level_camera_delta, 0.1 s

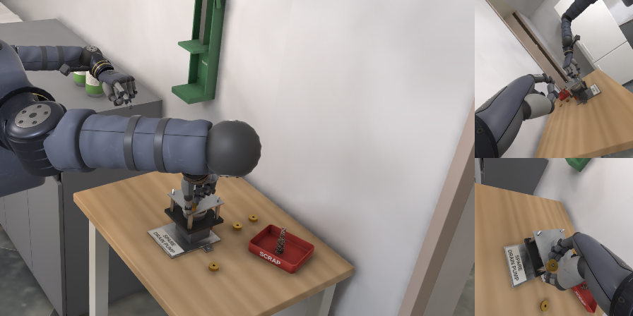R -13 825 1181, 0 100 0, 15 0 99, 28, tips 15 26 124, 23 68 125, 6 68 125, -10 40 65, -21 39 57. L -231 758 1514, 43 77 -47, -52 64 57, 0, tips 32 -78 95, 29 -109 121, 6 -40 64, -10 -38 59, -22 -37 55. Camera 958, 6 50 86, 99 -12 0

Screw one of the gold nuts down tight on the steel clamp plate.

R502499501500483500501t500500500i500500500r500500501l500500502 L500500501t500499499i500499501m500500500r500500500l500500500
